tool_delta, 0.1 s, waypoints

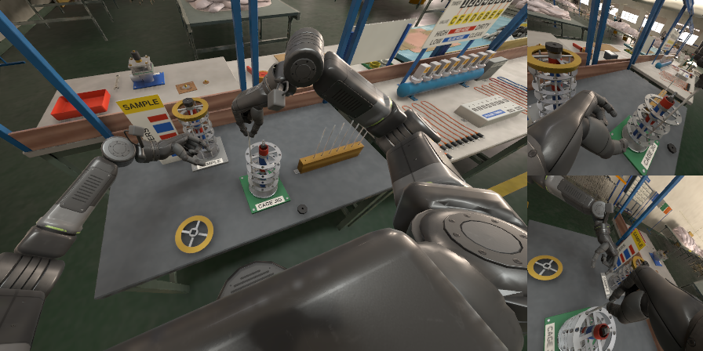R -40 327 372, -5 100 2, -95 -5 32, 0, tips 15 38 124, 16 53 126, 6 44 67, -10 41 59, -21 41 54. L -194 444 390, 81 58 -13, -15 0 -99, 29, tips 15 -16 125, 15 -76 125, 6 -44 74, -10 -40 66, -21 -39 60. Base. Head -21 54. Camera 685, 0 82 57, 100 0 0

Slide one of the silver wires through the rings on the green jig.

R500499524500500500501t501507498i501493498m500500500r500500500l500500500 L500500500t500500500i500500500m500500500r500500499l499499499 B500500500 E504499
